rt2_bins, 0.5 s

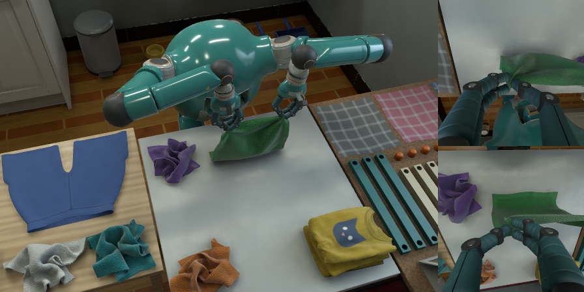R 348 -60 978, 0 11 -99, 1 99 11, 0, tips 0 -9 143, 12 8 145, -12 8 145. L 350 132 980, 0 -11 -99, -1 -99 11, 0, tips 0 8 144, 12 -9 145, -12 -9 145. Base. Camera 1166 -357 1993, -58 19 -79, 29 96 2

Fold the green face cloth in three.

0 163 128 102 122 128 128 255 128 128 128 128 128 128 128 128 128 163 127 102 135 128 128 255 128 128 128 128 128 128 128 128 128 128 128 128
